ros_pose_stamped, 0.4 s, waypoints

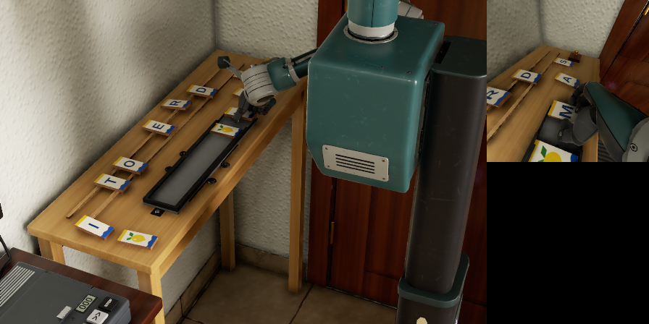R 482 -483 12, 46 -2 -89, -6 -100 -1, 19, tips 17 23 107, 17 69 108, 6 44 67, -10 42 59, -22 41 54. Base. Camera -217 1095 1082, 33 -75 -58, -92 -39 -2
pose: {position: {x: 0.4819, y: -0.4825, z: 0.0122}, orientation: {x: 0.971, y: -0.028, z: 0.239, w: 0.004}}
gripper: {position: 0.0189}
thumb: {thumb_x: 0.0165, thumb_y: 0.0229, thumb_z: 0.1068}
index: {index_x: 0.0174, index_y: 0.0692, index_z: 0.1084}
middle: {middle_x: 0.0064, middle_y: 0.0445, middle_z: 0.0668}
ring: {ring_x: -0.0098, ring_y: 0.0416, ring_z: 0.0594}
little: {little_x: -0.0217, little_y: 0.0406, little_z: 0.0540}
base: {forward: 0.0000, left: 0.0000, turn_left: 0.000}

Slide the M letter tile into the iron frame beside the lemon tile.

pose: {position: {x: 0.4826, y: -0.4616, z: 0.0080}, orientation: {x: 0.971, y: -0.028, z: 0.239, w: 0.005}}
gripper: {position: 0.0152}
thumb: {thumb_x: 0.0169, thumb_y: 0.0257, thumb_z: 0.1053}
index: {index_x: 0.0174, index_y: 0.0649, index_z: 0.1063}
middle: {middle_x: 0.0064, middle_y: 0.0445, middle_z: 0.0662}
little: {little_x: -0.0207, little_y: 0.0406, little_z: 0.0539}
base: {forward: -0.0001, left: 0.0000, turn_left: 0.000}
